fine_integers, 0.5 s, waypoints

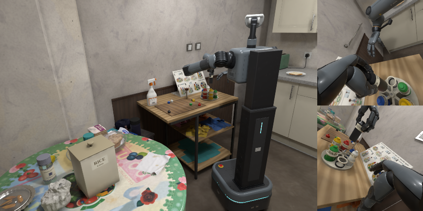R 707 -160 135, 7 28 -96, 26 92 29, 96, tips 17 -13 122, 29 106 123, 6 107 125, -18 107 121. L 587 46 248, 1 0 -100, -77 64 -1, 32, tips 17 -21 123, 26 -69 125, 6 -68 125, -13 -42 57. Base. Camera -1325 985 762, 91 -18 -37, -21 -98 -5
70678,-16041,13481,4215,30454,4481,9600,1673,-1282,12174,2910,10637,12334,560,10692,12478,-1802,10730,12100,58686,4590,24829,-13212,28378,-76,3172,1708,-2071,12348,2556,-6935,12470,560,-6849,12488,-1350,-4235,5710,0,0,0

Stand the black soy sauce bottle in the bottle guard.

70664,-16052,13484,4214,30457,4494,9545,1680,-1294,12232,2908,10647,12334,560,10708,12476,-1847,10723,12104,59918,134,17958,-11856,29019,-232,1724,1875,-3717,12030,2460,-6079,12280,560,-5997,12159,-1334,-4199,5731,7,2,0
